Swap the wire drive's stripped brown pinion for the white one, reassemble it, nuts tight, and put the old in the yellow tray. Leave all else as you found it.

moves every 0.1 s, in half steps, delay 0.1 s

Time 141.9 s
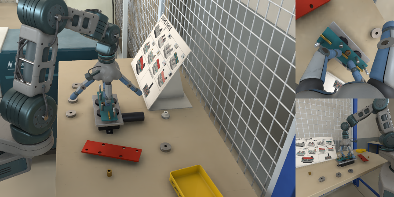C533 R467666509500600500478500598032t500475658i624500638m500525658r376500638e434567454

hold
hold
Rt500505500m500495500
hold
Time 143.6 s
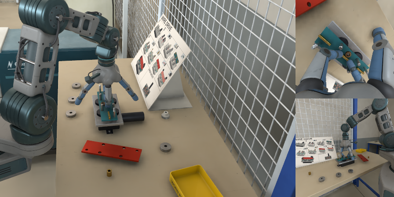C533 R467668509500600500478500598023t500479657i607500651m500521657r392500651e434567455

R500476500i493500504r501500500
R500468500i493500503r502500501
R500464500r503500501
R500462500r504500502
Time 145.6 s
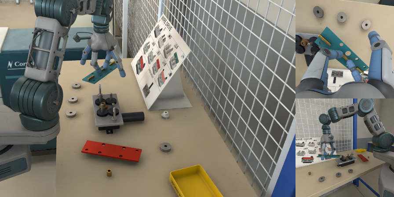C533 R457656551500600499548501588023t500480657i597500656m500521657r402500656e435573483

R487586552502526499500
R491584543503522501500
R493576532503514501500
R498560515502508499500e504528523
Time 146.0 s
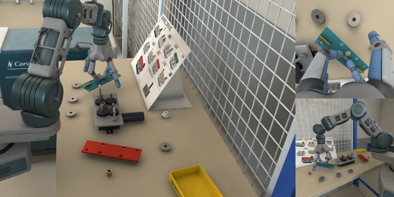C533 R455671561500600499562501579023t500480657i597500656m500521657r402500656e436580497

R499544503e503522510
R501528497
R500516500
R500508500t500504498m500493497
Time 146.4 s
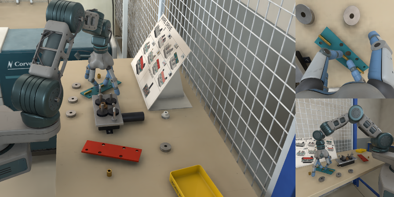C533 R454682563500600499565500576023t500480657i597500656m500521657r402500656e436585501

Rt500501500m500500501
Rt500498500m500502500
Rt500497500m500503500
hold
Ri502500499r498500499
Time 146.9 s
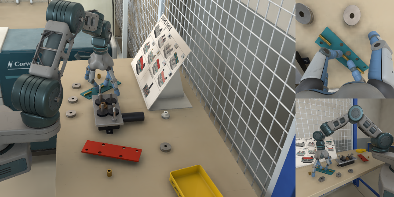C533 R454683563500600500564500576028t500477657i597500656m500524657r402500656e436585501

Rt500499500i512500494r487500493
Rt500499500i515500492r485500491
Ri519500489r485500491
Rt500499500i514500491m500501500r487500491
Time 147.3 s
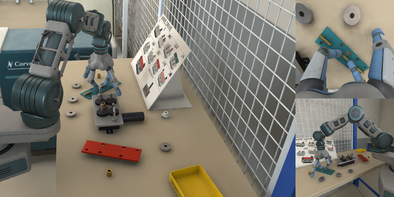C533 R454683563500600500564500576030t500475657i608500650m500525657r390500649e436585501

Ri512500491r489500491
Ri507500494r492500493
R500488500
R499474498i503500497r497500497
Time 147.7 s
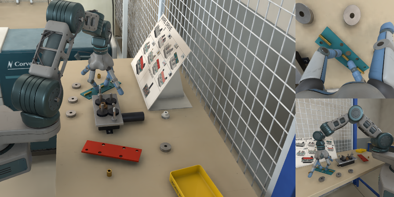C533 R454682563500600500564500576032t500475657i622500640m500525657r378500640e436585501

R500462493500504500500t500503499i501500499m500495498r499500499
R503456482500508500500t500502500i501500499m500498500r499500499
R507450465500518500500t500502499m500496498
R509446448500528500500t500505498i496500503m500492497r504500503
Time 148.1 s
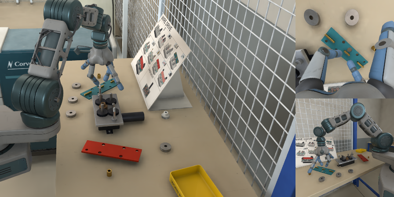C533 R455676561500600500566500575028t500477657i623500639m500523656r377500639e436582497

R509444437500534500500t500501500i500500499m500499500r500500499
R510446431498536501500t500503499i497500502m500496498r503500502
R511452428498536501500t500505498i495500504m500493497r505500504
R511458428498536501500t500499501i502500499m500501501r498500499
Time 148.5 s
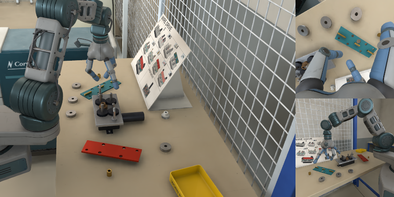C533 R457663547500600500584500555020t500480656i621500640m500519655r379500640e435574484

R511466428500538500500t500500501i501500500m500498500r499500500
R511472428500538500500t500495503i505500496m500508504r495500496
R511482428498538501500m500506503r498500498
R514492429498538501500
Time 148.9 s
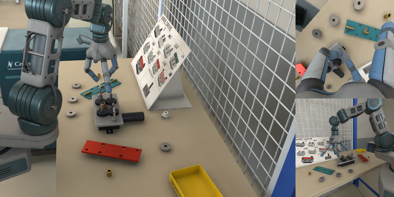C533 R459657533501600501594499533019t500480657i622500640m500518655r378500640e433568470

R514504429498536501500t500499500
R512512430498536501500
R510518431498536501500
R509522437500534500500
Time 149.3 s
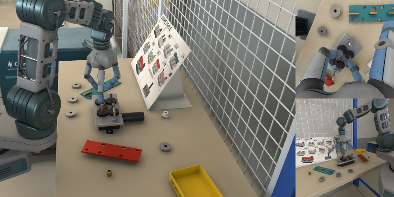C533 R462657517500600500600500503027t500477657i624500638m500523658r376500638e431566458

R506530452500524500500
R504538472500514500500
R503542489
R501536497
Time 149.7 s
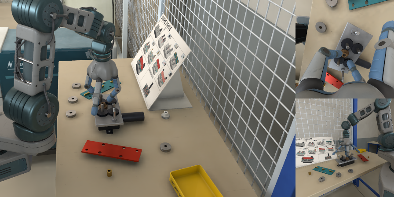C533 R463664508500600500599500487027t500477657i624500638m500523658r376500638e431565453

R500524500500500500500
R500516500
hold
hold
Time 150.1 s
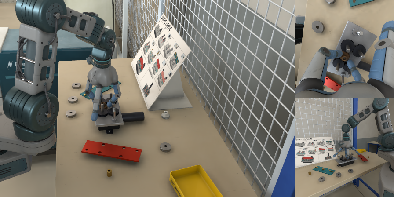C533 R463669508500600500599500487027t500477657i624500638m500523658r376500638e432566455

hold
Rt500505500m500495500
hold
Rt500505500m500495500
Rt500505500m500494500
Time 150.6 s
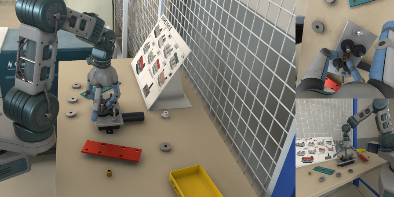C533 R463669508500600500599500487020t500481657i624500638m500520658r376500638e432566455

Rt500505500m500495500
Rt500500499m500494500
Rt500502499m500496498
Rt500506497i498500502m500492495r504500503
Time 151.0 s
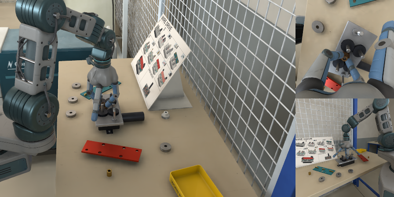C533 R463669508500600500599500487014t500483658i624500638m500516659r376500638e432566455

Rt500510496i494500505m500489493r507500506
Ri493500506m500488493
R500498500i493500506r507500505
R500492500i493500505r507500505
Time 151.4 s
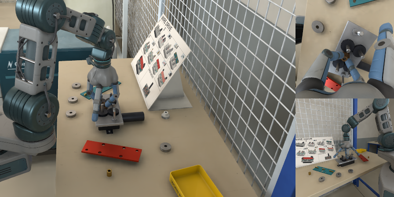C533 R463669508500600500599500487012t500484657i619500643m500515657r382500643e432566455

R500484500i493500505r507500505
R500478500i493500505r507500505
R500470500i493500505r507500505
R500464500i493500505r507500504
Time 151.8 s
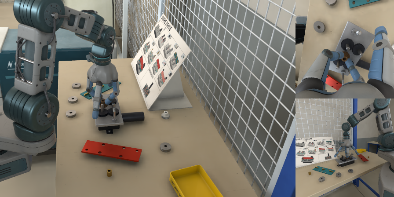C533 R463666508500600500599500487012t500484657i611500649m500515657r390500649e432565454

R509460495i494500504r507500504
R525464487500496500500i497500501r508500504
R546472475500492500500i500500499r507500504
R566482463498490501500i500500499
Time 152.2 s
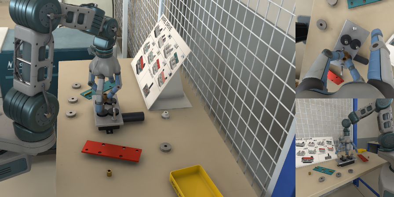C533 R467658506500600500599500489012t500484657i604500653m500515657r399500654e430564450

R582498454498488501500i495500502e531510489
R590514449500488500500i493500504
R593528445500488500500
R592538448499486498500
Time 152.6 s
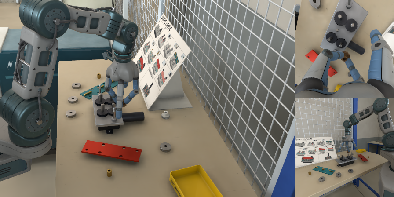C533 R484658496499600500600501497012t500484657i600500655m500515657r402500656e436566449

R590544451501486497500
R589544450501488497500
R584542453501488497500
R573538459499488498500
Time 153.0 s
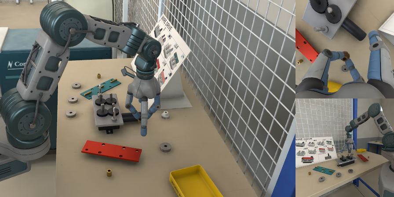C533 R503667486499600500600501507012t500485657i598500656m500515657r402500656e447571449

R554538470499492498500
R534544482
R516546493502498499500
R505538497
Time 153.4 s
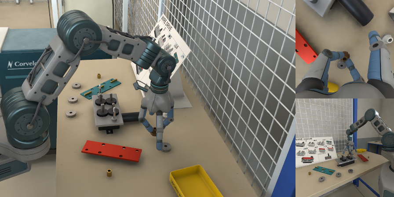C533 R513676480499600500599501513012t500485657i598500656m500515657r402500656e456577450

R501528497
R500516500499500498500
R500508500t500504498m500494497
R498502501t500501500m500501500
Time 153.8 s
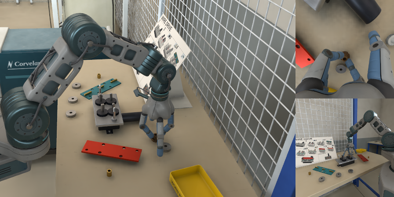C533 R514681480500600500599500513012t500484657i598500656m500515657r402500656e459579451

Rt500498500m500502500
Rt500495500m500504500
Rt500493499i507500496m500506499r492500496
R500500500t500494500i515500491r485500491
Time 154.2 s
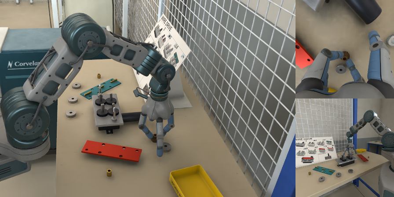C533 R513681480500600500599500513019t500481657i598500656m500519658r402500656e459579451

Rt500497500i520500487r484500490
Ri516500489m500501500r486500490
Ri512500491r488500491
Ri508500494r491500493
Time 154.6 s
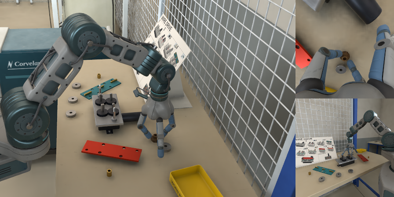C533 R513682480500600500599500513027t500477657i616500645m500523657r387500647e459579451

Rr493500495
Rr496500496
Ri501500499
R500498500
R500486500
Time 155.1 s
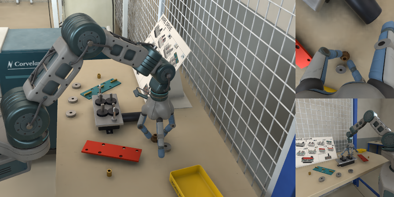C533 R513682480500600500599500513027t500477657i623500639m500523657r376500638e459579451

R501472502
R502460503500496500500
R505458509500490500500
R511472519500480500500
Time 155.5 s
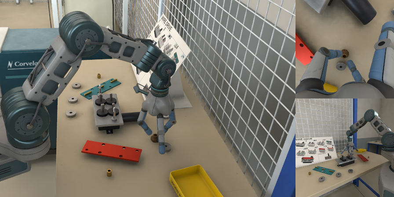C533 R514678480500600500599500513027t500477657i624500639m500523657r376500638e457577450

R516490530500472500500
R518500534500466500500
R518500534503466498500e514518512
R518498534505466497500
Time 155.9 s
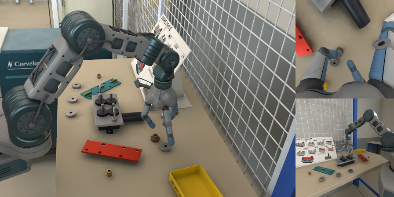C533 R517673485500600500595500532027t500477657i624500639m500523657r376500638e459578453

R517500532507466496500
R518502534508466498500
R519500533508466498500
R519500533508466498500
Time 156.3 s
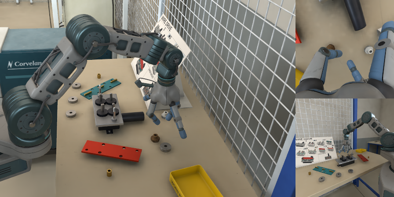C533 R520673492501600505583496555027t500477657i624500639m500523657r376500638e461582455

R519500533510466497500
R518500534511466498500
R518500534509466499500
R515504537507468500500
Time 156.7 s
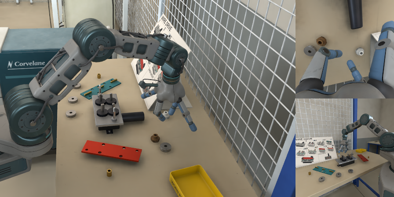C533 R524673500501599511567491574027t500477657i624500639m500523657r376500638e465585457

R509506543507470500500
R503506545506476499500
R497508541504482500500
R493508535503488501500
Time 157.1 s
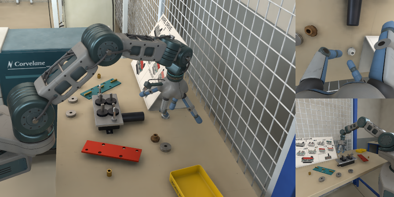C533 R526673507498599515551488585027t500477657i624500639m500523657r376500638e470590461

R493506527502492499500
R496504516502496499500
hold
hold
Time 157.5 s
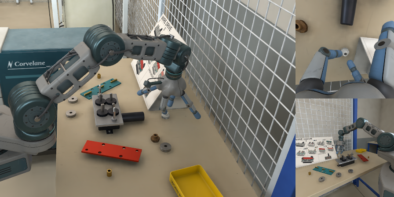C533 R525675514497599517543486589027t500477657i624500639m500523657r376500638e470591465

hold
hold
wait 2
R498508504
R498516508
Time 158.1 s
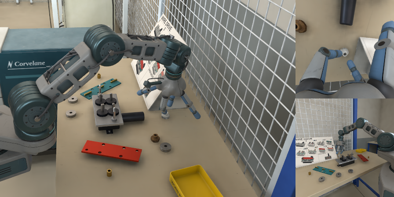C533 R525675514497598517543486589027t500477657i624500639m500523657r376500638e470591465

R498524508
R498524504
R498520501
R500512500
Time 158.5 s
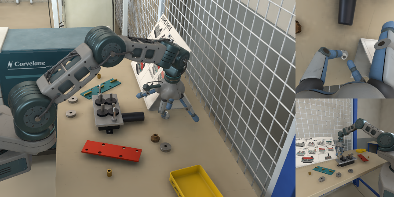C533 R524680516497598517543486589027t500477657i624500639m500523657r376500638e471593466

hold
hold
Rt500504500m500496500
hold
Rt500504500m500496500
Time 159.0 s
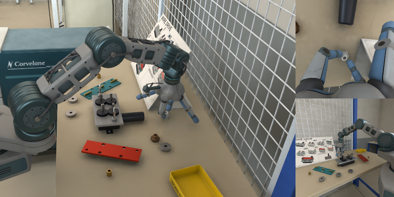C533 R524681516497598517543486589026t500478657i624500639m500522657r376500638e471593466

Rt500505500m500496500
Rm500496500
Rt500505500m500496500
Rt500501499m500498499
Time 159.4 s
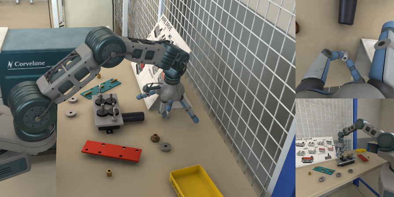C533 R524681516497598517543486589016t500483658i624500639m500518658r376500638e471593466

Rt500504497i499500501m500493496r502500502
Rt500506496i495500505m500488494r506500505
Ri493500506m500488494r507500506
Rt500507497i493500506r507500506
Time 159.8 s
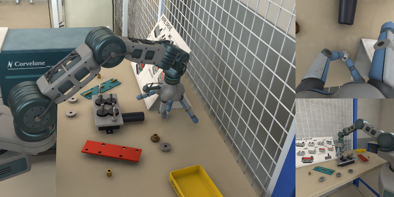C533 R524681516497598517543486589013t500484657i621500641m500516657r379500641e471593466

R501494495500502500500i493500506r507500505
R502490487500506500500i493500505r507500505
R505492474500510500500i494500504r507500505
R509496464500514500500i495500503r507500505
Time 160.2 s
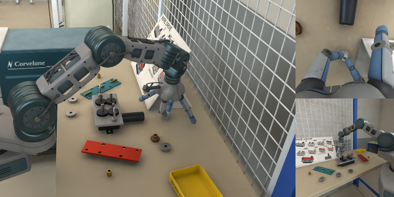C533 R525680514497598517546486588012t500485657i613500648m500516657r388500647e471592465

R512498458500518500500i494500504r507500505e499496470
R512500458500520500500i493500504
R510500459500518500500t500504498i493500504r502500501
R509502464500516500500i496500502r499500499
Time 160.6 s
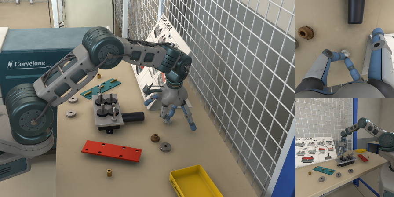C533 R527679505500598518557486581004t500488655i605500652m500511655r395500653e470591460

R505506476498510501500i496500502
R502510487500506500500t500502499m500495498r500500499
Rt500501500i500500501m500499500r501500501
Rt500499500i502500499m500502501
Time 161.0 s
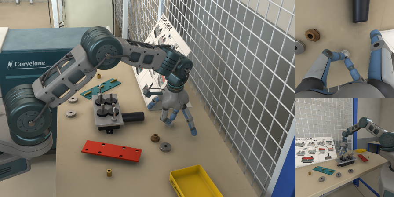C533 R528680501501598518562485577004t500488655i601500654m500510654r394500652e470590457

R502508499498500501500t500497500i502500499m500504501
R503508498t500495500i502500498m500506501
Rt500491501i509500494m500511502r493500495
Rt500492502i514500490m500515504r491500493
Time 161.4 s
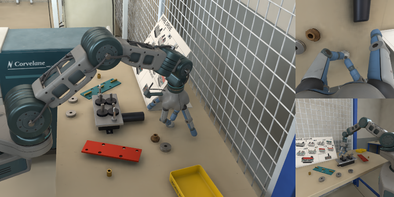C533 R528680501501598518562486577009t500484655i604500653m500512653r394500653e470590456

Ri516500488m500516505
R498506504498500501500m500517506r488500491
R499502505493500500500i508500493m500505503
R499498503487500501500t500499500i505500496m500498500r491500493
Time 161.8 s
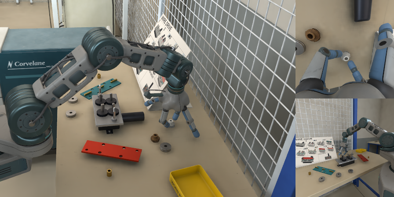C533 R528681501500599517563487577032t500477657i620500642m500528658r383500644e470590457

R499498503484500500500m500495499
R501500502484500500500r497500497
R499498503484500500500
R500498504484500500500
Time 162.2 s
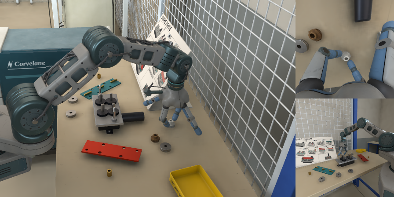C533 R528681501500600506562495578029t500477657i624500638m500524658r377500639e470591462

hold
hold
hold
hold
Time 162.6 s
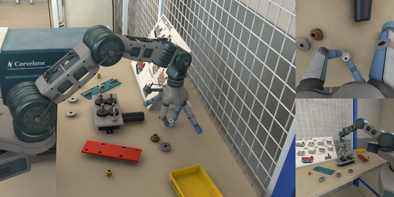C533 R528681501500600500562500578029t500477657i624500638m500524657r376500638e470592466

hold
hold
hold
R500502504
R501502506
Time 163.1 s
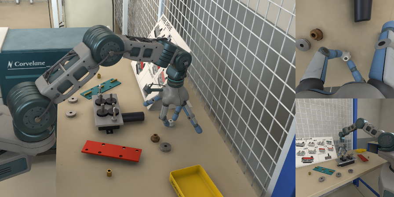C533 R528681501500600500562500578029t500477657i624500638m500524657r376500638e470592466

R501504506
R502506503
hold
hold
